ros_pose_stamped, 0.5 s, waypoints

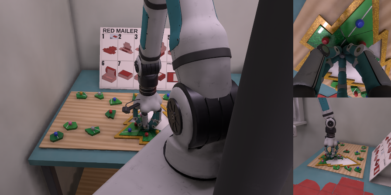R 362 -226 814, 0 0 -100, 42 -91 0, 13, tips 0 -14 147, 14 -4 147, 9 12 147, -8 12 148, -13 -4 147. Base. Camera -73 354 1412, 51 -67 -55, -80 -60 0
pose: {position: {x: 0.3617, y: -0.2263, z: 0.8140}, orientation: {x: 0.977, y: 0.215, z: 0.000, w: 0.002}}
gripper: {position: 0.0131}
thumb: {thumb_x: 0.0000, thumb_y: -0.0142, thumb_z: 0.1471}
index: {index_x: 0.0145, index_y: -0.0042, index_z: 0.1473}
middle: {middle_x: 0.0092, middle_y: 0.0123, middle_z: 0.1466}
ring: {ring_x: -0.0078, ring_y: 0.0117, ring_z: 0.1478}
little: {little_x: -0.0129, little_y: -0.0039, little_z: 0.1474}
base: {forward: 0.0000, left: 0.0000, turn_left: 0.000}

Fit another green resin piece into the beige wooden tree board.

pose: {position: {x: 0.3684, y: -0.2270, z: 0.8531}, orientation: {x: 0.976, y: 0.220, z: -0.001, w: 0.002}}
gripper: {position: 0.0215}
thumb: {thumb_x: 0.0000, thumb_y: -0.0196, thumb_z: 0.1461}
index: {index_x: 0.0194, index_y: -0.0066, index_z: 0.1462}
middle: {middle_x: 0.0122, middle_y: 0.0169, middle_z: 0.1464}
ring: {ring_x: -0.0113, ring_y: 0.0160, ring_z: 0.1464}
little: {little_x: -0.0194, little_y: -0.0063, little_z: 0.1463}
base: {forward: 0.0000, left: -0.0001, turn_left: 0.000}
